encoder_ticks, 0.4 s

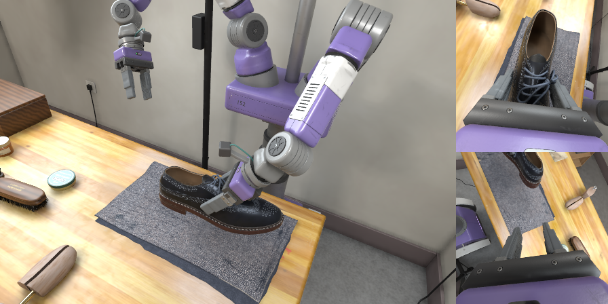R joints 35 16 2 113 34 39 37, 441 -314 1031, 43 45 -78, 90 -26 35, 44. L joints -5 61 -9 78 43 45 66, 576 8 912, 9 -65 -75, -99 -14 0, 74. Torso joints 266. Camera 1020 230 1415, -73 -32 -60, -45 89 7
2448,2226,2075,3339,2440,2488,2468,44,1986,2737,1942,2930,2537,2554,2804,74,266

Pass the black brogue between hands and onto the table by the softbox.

2380,2240,2079,3320,2400,2470,2552,44,1891,2722,1969,2983,2522,2535,2824,65,266
